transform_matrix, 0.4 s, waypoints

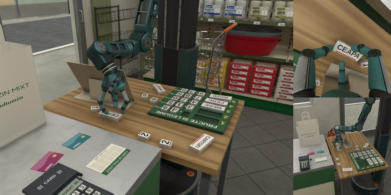R 438 83 43, 0 0 -100, 22 -98 0, 56, tips 0 -36 153, 31 18 152, -32 18 152. Base. Camera 1018 752 500, -69 -59 -42, -65 76 0
matrix: 0.976 0.217 0.004 0.438 0.217 -0.976 -0.001 0.083 0.003 0.002 -1.000 0.043; gripper: 0.056; thumb: 0.000 -0.036 0.153; index: 0.031 0.018 0.152; middle: -0.032 0.018 0.152
base: 0.000 0.000 0.000

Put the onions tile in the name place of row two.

matrix: 0.974 0.226 0.004 0.440 0.226 -0.974 -0.001 0.087 0.003 0.002 -1.000 0.019; index: 0.031 0.018 0.153
